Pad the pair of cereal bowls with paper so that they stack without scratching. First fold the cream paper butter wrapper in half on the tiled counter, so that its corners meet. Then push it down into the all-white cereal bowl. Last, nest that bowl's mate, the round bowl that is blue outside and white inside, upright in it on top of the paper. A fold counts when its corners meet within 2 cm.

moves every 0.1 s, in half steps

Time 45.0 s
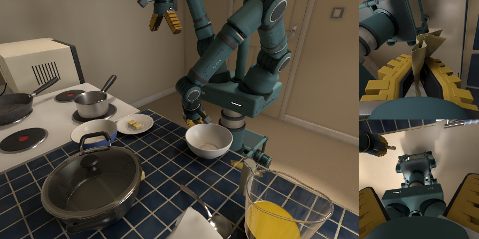C531 R485530460500600500429500570087e507477541 L513612429517590540411531467000e562507422

L495496497
L490492493
L490490490
L491492491499498502500
L491494489493492507500
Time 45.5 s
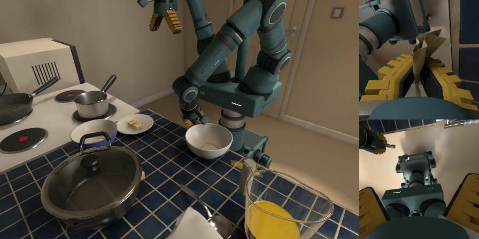C531 R485530460500600500429500570087e507477541 L511611428518590541411532469000e562508421

L491494489488484511500
L490494490484480516500
L490494490480480518500
L491496491477480518500
L491498491476478520500
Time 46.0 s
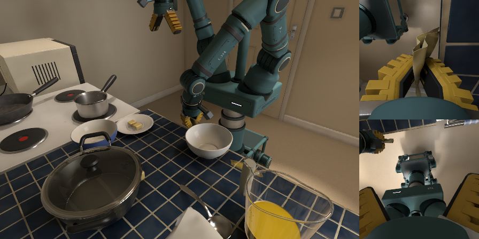C531 R485530460500600500429500570087e507477541 L508609425497597525415511448000e566502425

L493500493476478520500
L493502493476478520500
L492502494475480522500
L493502495477482523500
L495502494477484523500
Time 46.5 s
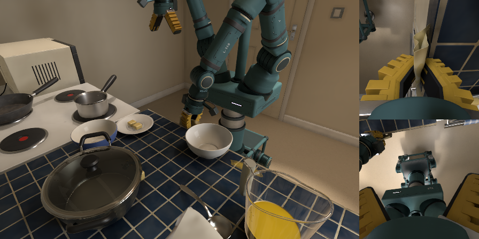C531 R485530460500600500429500570087e507477541 L506610423477597504425485435000e566494434

L496504495477484523500
L495504497477484523500
L495502497478486521500
L495502497482488515500
L498502496489492509500
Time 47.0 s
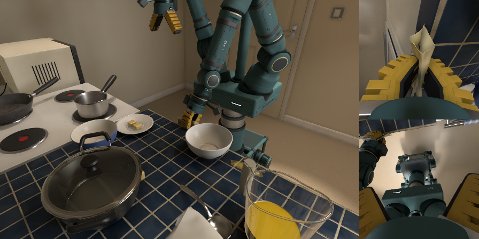C531 R485530460500600500429500570087e507477541 L505610422460590481440459431000e557491449

L498500496494496505500
hold
hold
hold
hold
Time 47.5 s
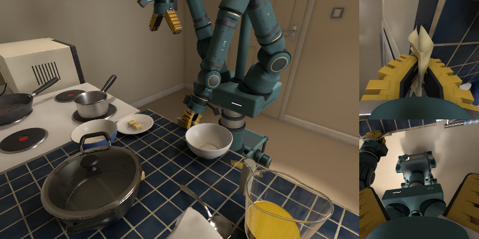C531 R485530460500600500429500570087e507477541 L505610422459589479441457431000e556491451

hold
hold
L503500507496498502500
L506498512491498506500
L512494518485498511500e474496565
